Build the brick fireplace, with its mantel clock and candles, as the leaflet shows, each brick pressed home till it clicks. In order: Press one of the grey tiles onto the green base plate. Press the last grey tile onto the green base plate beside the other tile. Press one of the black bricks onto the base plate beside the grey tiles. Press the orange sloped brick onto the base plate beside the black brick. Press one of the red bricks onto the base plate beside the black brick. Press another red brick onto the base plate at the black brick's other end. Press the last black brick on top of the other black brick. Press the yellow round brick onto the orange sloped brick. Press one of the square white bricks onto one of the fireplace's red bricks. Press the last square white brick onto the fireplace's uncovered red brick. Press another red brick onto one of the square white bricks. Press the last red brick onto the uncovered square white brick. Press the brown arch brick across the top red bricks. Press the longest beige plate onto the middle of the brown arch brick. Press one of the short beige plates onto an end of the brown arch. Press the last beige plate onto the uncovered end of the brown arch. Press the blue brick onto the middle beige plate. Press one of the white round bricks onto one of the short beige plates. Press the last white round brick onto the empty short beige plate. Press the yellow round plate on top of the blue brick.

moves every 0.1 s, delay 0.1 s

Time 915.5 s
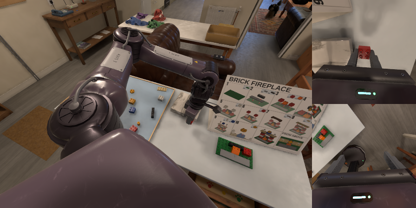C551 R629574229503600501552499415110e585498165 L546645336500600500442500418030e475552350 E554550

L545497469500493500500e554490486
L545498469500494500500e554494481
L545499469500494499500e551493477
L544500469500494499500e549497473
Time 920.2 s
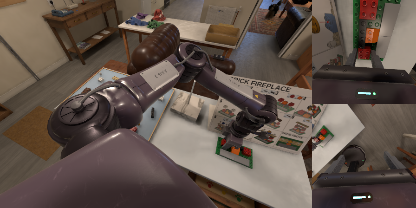C550 R629574229503600501552499415110e584498166 L584657312500600500458500409037e520555331 E554550

L497486501500501500500
L492475503500503500493e494483506
L477475511500509500500
L461482520500515500500
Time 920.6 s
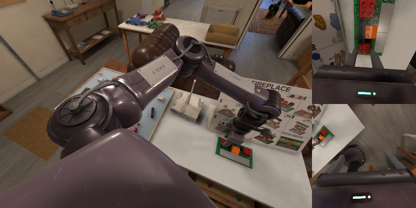C550 R629574229503600501552499415110e584498166 L582649313500600500455500411037e518551333 E554550

L453490524500517500500
L451496525499517500500
L451499525500518500500e458492519
L452499524500518500500e458492515
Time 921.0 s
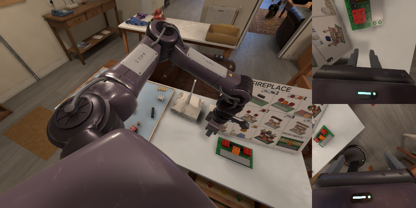C551 R629574229503600501552499415110e585498165 L562646323501600500433500426030e501546344 E554550

L452498523500517501500e457494512
L452499523500517501500e453496510
L452499524500517500500e453497506
L452499524500517500500e451502503
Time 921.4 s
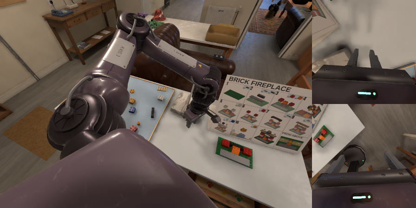C550 R629574229503600501552499415110e585498165 L541645333500600500416500446030e479543349 E554550

L452499524500518500500e447510500
L452499524500518500500e446512496
L451499524500518501500
L452499524501517501500
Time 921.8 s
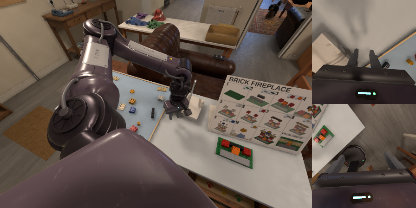C551 R629575229503600501552499415110e585499165 L520646344501600500404501471030e455547349 E554550

L453500523501517500500
L455501522500517500500
L462504518500515501500
L471507514500511501500
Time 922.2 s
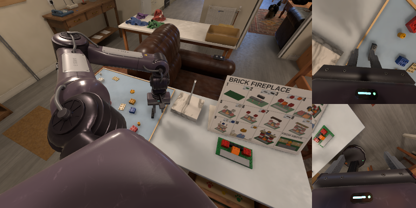C551 R629575230503600501552499415110e586498165 L500647354501600500400501496030e434552341 E554550

L484508508501507500500
L494507503501503500500
hold
hold
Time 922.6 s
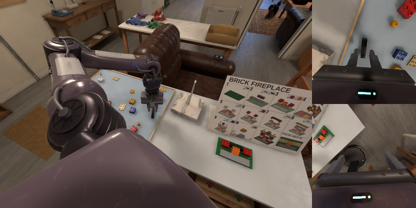C551 R630575230503600501552499415110e586498166 L494650358500600500400500505030e428554338 E554550

L499499498
hold
hold
hold
L501499498
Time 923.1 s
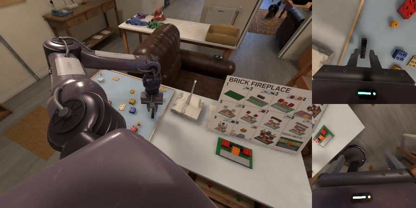C551 R629575230503600501552499415110e586498166 L494650357500600500400500504030e428554338 E554550

L501499498500501500500
hold
hold
L500504499
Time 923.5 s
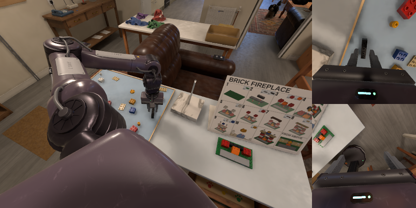C551 R629575230503600501552499415110e586498166 L494650357500600500400500505030e428554338 E554550

L501509499500499500500
L501512499
L500512499e505503503
L499509499
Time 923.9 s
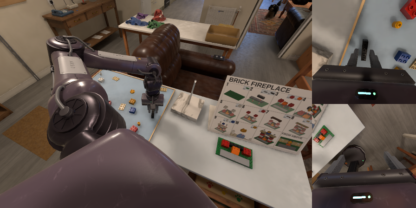C551 R629575230503600501552499415110e586498166 L495654357500600500400500505030e430554339 E554550

L500504499
L500501499
hold
hold
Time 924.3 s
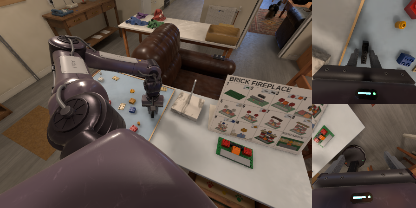C551 R629574230504600501552499415110e585498166 L495656357500600500400500504030e431554339 E554550

L500499499500500500470
hold
hold
hold
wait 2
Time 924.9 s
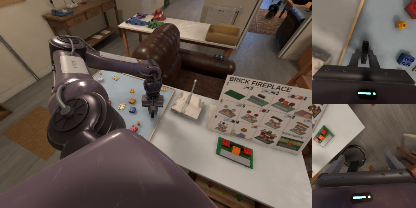C551 R629574230503600501552499415110e585498166 L495656357500600500400500504018e431554339 E554550

hold
hold
L504488496500497500500
L512477492500493500500
L526476486500489500500
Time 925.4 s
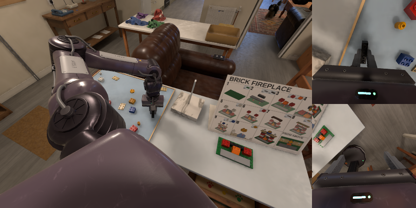C551 R629574230503600501552499415110e585498166 L495654357500600500400500503014e430554339 E554550

L539482480500486500500
L545489477500485500500
L547494476500485500500
L547496476500485500500
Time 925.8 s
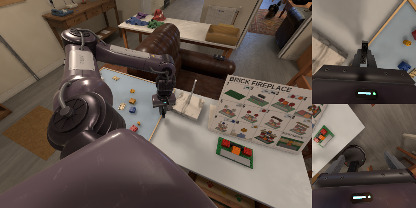C551 R630574230504600501552499415110e585498166 L511646350500600500401500483014e442550345 E554550

L546497475500485500500
L546496475500485499500
L546496476500484499500
L546496476500484500500
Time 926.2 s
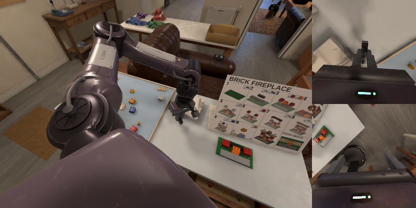C551 R629574229503600501552499415110e585498165 L532645339500600500408500461014e464548350 E554550

L547497476500485500500
L546497476500485500500e552499491
L546496476500485499500e550494487
L546496476500485499500e551495482
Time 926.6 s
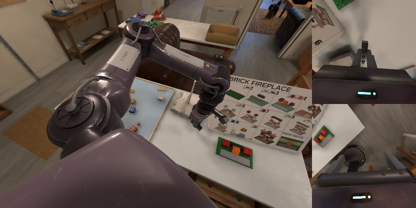C551 R629574229503600501552499415110e585498165 L552644329499600500420499440014e487548349 E554550

L546496477500485500500e550494478
L546496477500485500500e547495475
L546497477501485499500
L545498477500485499500e542502469
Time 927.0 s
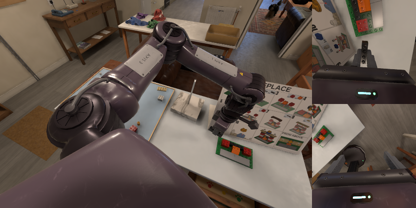C550 R629574229503600501552499415110e584498166 L573642319499600500436499423014e508545340 E554550

L542499478500485500500e540500466
L536502482500488499500e533505468
L526506486500491499500
L514508493500494499500
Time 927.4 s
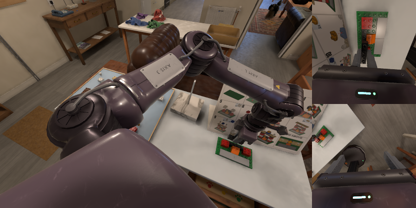C550 R629575229503600501552499415110e584498166 L592643310500600500454500411014e525547326 E554550

L505506498
L499504501
L498501500500500500500
hold
